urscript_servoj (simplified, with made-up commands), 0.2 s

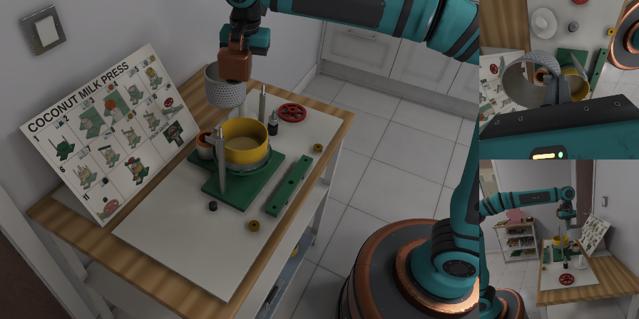R joints -19 6 82 0 92 -98, 688 211 263, 0 0 -100, -90 -45 0, 3. Camera 183 838 792, 44 -53 -72, -77 -64 0
servoj([-0.3261, 0.1114, 1.4245, -0.0044, 1.6032, -1.7070])
rq_move(249)

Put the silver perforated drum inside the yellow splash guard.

servoj([-0.4087, 0.0326, 1.5193, -0.0054, 1.5878, -1.9210])
rq_move(255)
